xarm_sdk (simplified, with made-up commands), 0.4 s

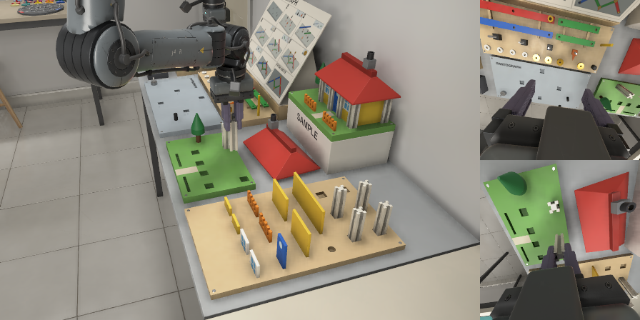R 250 -71 118, 0 0 -100, 100 -1 0, 19. L 300 280 196, 0 0 -100, 0 -100 0, 94. Base. Camera 2 -941 611, 24 80 -55, 95 -30 -1
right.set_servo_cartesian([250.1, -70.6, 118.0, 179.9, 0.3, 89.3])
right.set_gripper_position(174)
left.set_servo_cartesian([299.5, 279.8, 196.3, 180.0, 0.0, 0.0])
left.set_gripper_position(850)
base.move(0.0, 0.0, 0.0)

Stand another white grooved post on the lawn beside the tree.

right.set_servo_cartesian([180.3, -8.7, 102.0, 179.8, 0.3, 89.8])
right.set_gripper_position(2)
left.set_servo_cartesian([299.7, 280.2, 196.3, 180.0, 0.0, 0.0])
